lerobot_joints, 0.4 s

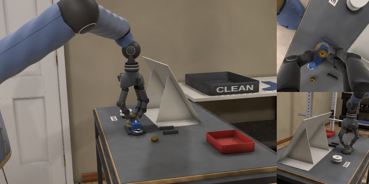R joints 121 9 -104 97 -78 30 138, 700 118 86, -1 0 -100, 78 63 -1, 29, tips 0 -27 177, 15 25 178, -15 25 178. Torso joints 460. Camera 721 -1333 464, 0 98 -20, 100 -1 -3
{"j1.pos": 121.1, "j2.pos": 9.2, "j3.pos": -103.9, "j4.pos": 97.3, "j5.pos": -77.8, "j6.pos": 29.6, "j7.pos": 138.3, "grip.pos": 19, "thumb_x.pos": 0.0, "thumb_y.pos": -26.7, "thumb_z.pos": 176.5, "index_x.pos": 15.2, "index_y.pos": 24.7, "index_z.pos": 177.7, "middle_x.pos": -15.2, "middle_y.pos": 24.9, "middle_z.pos": 178.2, "t1.pos": 460.0}

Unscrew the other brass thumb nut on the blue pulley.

{"j1.pos": 121.2, "j2.pos": 9.3, "j3.pos": -103.9, "j4.pos": 97.5, "j5.pos": -77.5, "j6.pos": 29.3, "j7.pos": 140.3, "grip.pos": 18, "thumb_x.pos": 0.0, "thumb_y.pos": -24.6, "thumb_z.pos": 176.5, "index_x.pos": 15.2, "index_y.pos": 23.3, "index_z.pos": 177.7, "middle_x.pos": -15.2, "middle_y.pos": 22.9, "middle_z.pos": 178.1, "t1.pos": 460.9}
